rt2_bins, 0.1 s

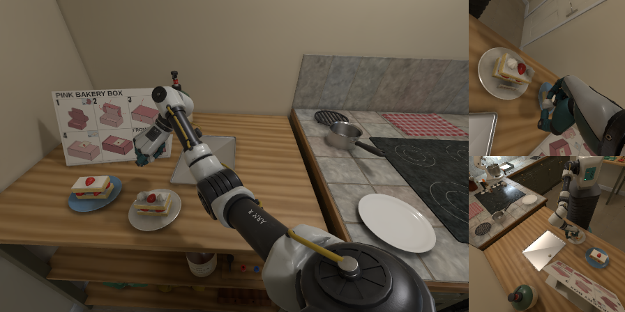R 631 -231 995, 40 13 -91, -25 97 3, 14, tips 17 26 107, 18 64 108, 6 44 70, -10 41 63, -22 40 56. Base. Head -45 37. Camera 69 -67 1446, 54 -55 -63, -70 -71 3

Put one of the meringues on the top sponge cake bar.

0 129 129 127 128 128 128 221 128 128 128 128 128 128 128 128 128 128 128 128 128 128 128 139 130 135 128 128
